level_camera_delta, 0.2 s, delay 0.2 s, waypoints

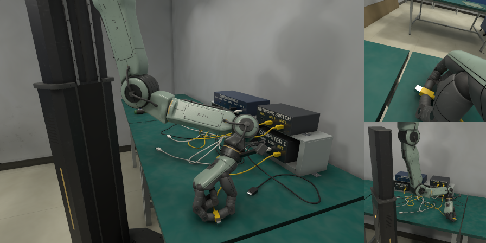R 83 408 435, 10 91 -39, -98 3 -18, 0, tips 22 42 128, 24 70 130, 8 53 76, -13 51 68. Base. Camera 1211, -1 30 95, 100 2 0

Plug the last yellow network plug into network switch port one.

R519449548500477500499t503517491i503483490m500501499r500501500 B500500500
